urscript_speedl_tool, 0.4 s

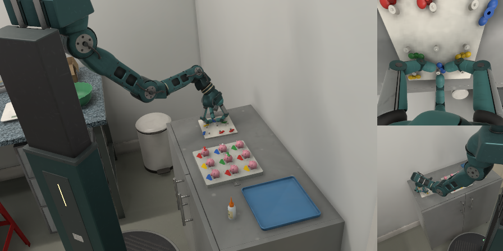R 15 938 1503, 0 100 0, -92 0 38, 21, tips 0 -19 136, 16 9 136, -16 9 136. Base. Camera 943, -6 53 84, 99 11 0

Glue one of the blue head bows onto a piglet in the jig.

speedl(in_tool([0.000, 0.000, 0.000, 0.00, 0.00, 0.00]), a=5)
rq_move(237)
set_thumb([0.000, 0.011, 0.002])
set_index([-0.010, -0.006, 0.002])
set_middle([0.013, -0.008, 0.001])
set_base([0.000, 0.000, 0.000])
